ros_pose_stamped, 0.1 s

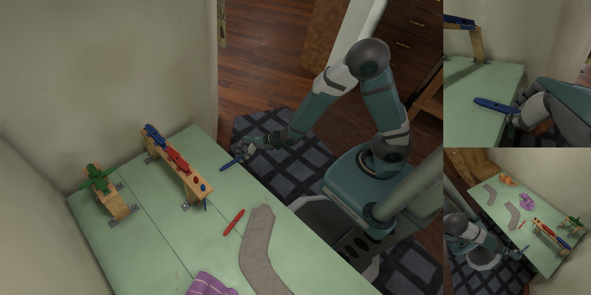R 426 330 8, 2 61 -79, 100 -2 0, 4, tips 15 32 125, 16 59 126, 7 43 74. Base. Camera -32 755 854, 50 -37 -78, -59 -81 0
pose: {position: {x: 0.4261, y: 0.3295, z: 0.0083}, orientation: {x: -0.677, y: -0.661, z: -0.233, w: 0.227}}
gripper: {position: 0.0045}
thumb: {thumb_x: 0.0151, thumb_y: 0.0318, thumb_z: 0.1248}
index: {index_x: 0.0159, index_y: 0.0593, index_z: 0.1262}
middle: {middle_x: 0.0066, middle_y: 0.0433, middle_z: 0.0741}
base: {forward: 0.0000, left: 0.0000, turn_left: 0.000}

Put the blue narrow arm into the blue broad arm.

pose: {position: {x: 0.4264, y: 0.3296, z: 0.0084}, orientation: {x: -0.676, y: -0.661, z: -0.232, w: 0.227}}
gripper: {position: 0.0000}
thumb: {thumb_x: 0.0161, thumb_y: 0.0450, thumb_z: 0.1208}
index: {index_x: 0.0178, index_y: 0.0465, index_z: 0.1214}
middle: {middle_x: 0.0066, middle_y: 0.0433, middle_z: 0.0716}
